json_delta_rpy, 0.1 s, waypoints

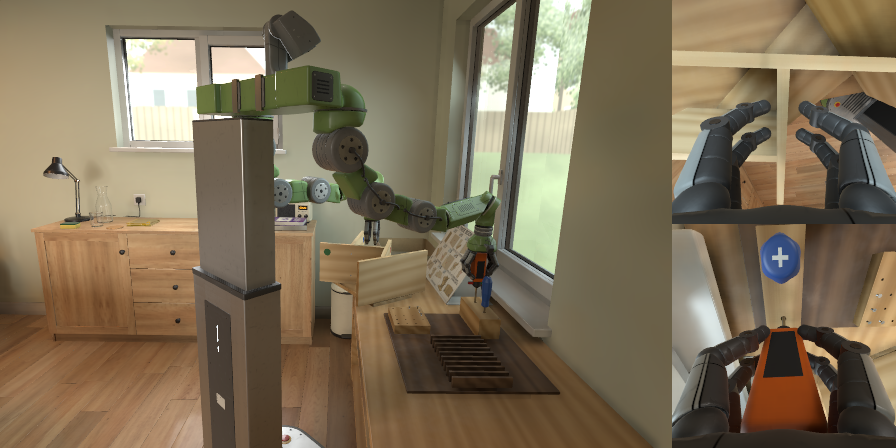R 645 -343 915, 4 4 -100, -71 70 0, 29, tips 19 -22 145, 18 23 144, -18 26 146, -18 -25 146. L 631 133 953, 0 0 -100, -85 -52 0, 30, tips 18 23 146, 18 -23 147, -18 -23 147, -18 23 146. Base. Camera -634 -906 1362, 69 69 -20, 71 -71 1

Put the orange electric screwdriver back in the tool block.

{"right": {"position": {"x": 0.3, "y": 0.1, "z": -20.4}, "rotation": {"roll": -0.3, "pitch": 0.1, "yaw": 0.2}, "grip": 0.12, "thumb": {"thumb_x": -0.1, "thumb_y": 34.7, "thumb_z": -18.3}, "index": {"index_x": 2.0, "index_y": -49.0, "index_z": -35.0}, "middle": {"middle_x": 2.0, "middle_y": -51.0, "middle_z": -30.0}, "ring": {"ring_x": 2.0, "ring_y": 50.0, "ring_z": -31.2}}, "left": {"position": {"x": -0.1, "y": 0.0, "z": 0.1}, "rotation": {"roll": -0.4, "pitch": 0.4, "yaw": -0.6}, "grip": 0.25, "thumb": {"thumb_x": 0.0, "thumb_y": -0.2, "thumb_z": -0.1}, "index": {"index_x": 0.0, "index_y": 0.1, "index_z": 0.1}, "middle": {"middle_x": 0.0, "middle_y": 0.1, "middle_z": 0.0}, "ring": {"ring_x": 0.0, "ring_y": 0.3, "ring_z": 0.1}}, "base": {"forward": 0.0, "left": 0.1, "turn_left": 0.0}}
